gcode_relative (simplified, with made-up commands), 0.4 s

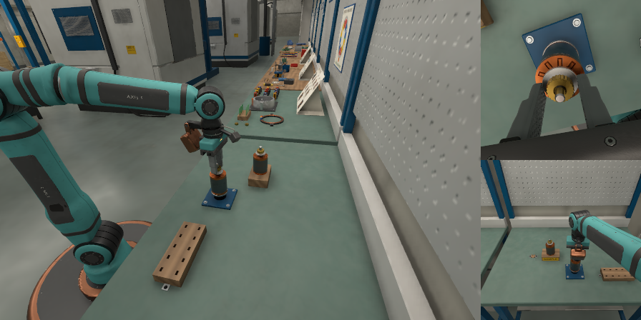R 473 270 145, 0 0 -100, 11 -99 0, 36. Camera 829 -254 555, -38 76 -52, 90 43 -3

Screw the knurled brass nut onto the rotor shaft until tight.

G91 G1 X-0.2 Y0.4 Z0.0 A0.0 B0.0 C1.2 S35.8
